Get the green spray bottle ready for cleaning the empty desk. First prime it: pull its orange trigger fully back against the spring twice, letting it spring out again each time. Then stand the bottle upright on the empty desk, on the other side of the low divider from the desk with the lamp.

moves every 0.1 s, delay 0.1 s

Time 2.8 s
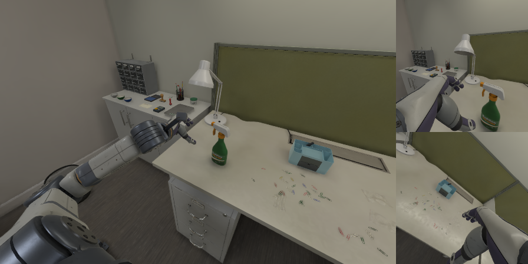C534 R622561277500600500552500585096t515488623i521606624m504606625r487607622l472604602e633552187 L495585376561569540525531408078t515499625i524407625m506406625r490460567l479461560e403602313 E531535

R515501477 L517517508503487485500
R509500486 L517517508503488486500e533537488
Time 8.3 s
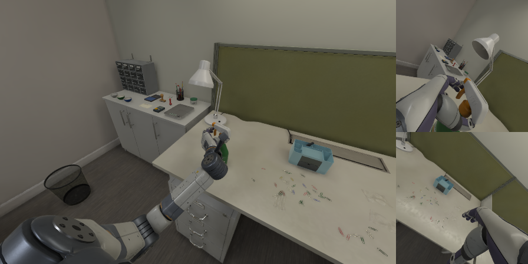C534 R626561270500600500552500585096t515488623i521606624m504606625r487607622l472604602e631553178 L525601396561526575575512435072t515497624i524410626m506410625r490460565l479461559e454632302 E531535

hold
hold
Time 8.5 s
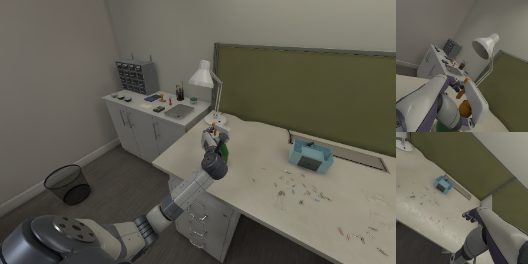C534 R626561270500600500552500585096t515488623i521606624m504606625r487607622l472604602e631553178 L525601396561526575575512435071t515497624i524410626m506410625r490460565l479461559e454632302 E531535

hold
hold
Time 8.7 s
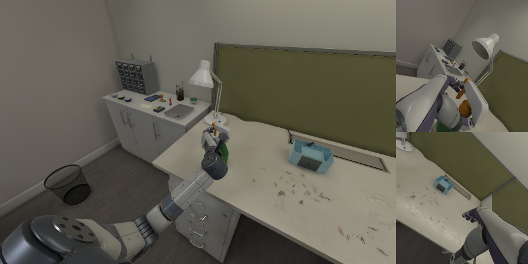C534 R626561270500600500552500585096t515488623i521606624m504606625r487607622l472604602e631553178 L525601396561526575575512435071t515497624i524410626m506410625r490459566l479461559e454632302 E531535

hold
L500500499500501501500t500496500i500503500m500504500
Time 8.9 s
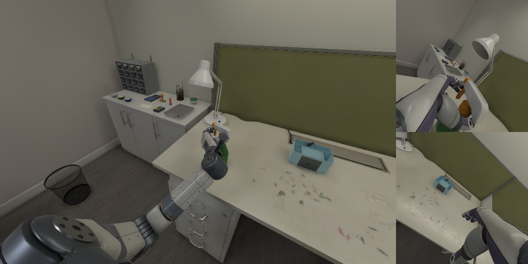C534 R626561270500600500552500585096t515488623i521606624m504606625r487607622l472604602e631553178 L525601396561526575575512435071t515497624i524410626m506410625r490459566l479461559e454632302 E531535

Lt500488500i500511500m500512500
L501500499500501500500t500488500i500511500m500512500
